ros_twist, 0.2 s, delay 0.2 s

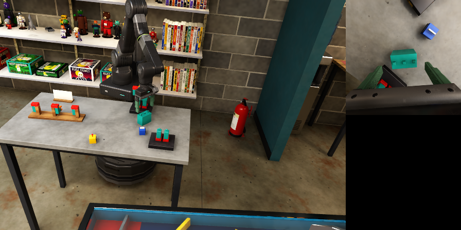R 433 341 104, 0 0 -100, 91 -41 0, 98. Base. Camera 1576 818 852, -81 -22 -54, -31 95 8

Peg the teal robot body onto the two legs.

twist: {linear: {x: 0.008, y: -0.001, z: -0.074}, angular: {x: 0.00, y: 0.00, z: 0.00}}
gripper: {position: 0.098}
cmd_vel: {linear: {x: 0.000, y: 0.000}, angular: {z: 0.00}}
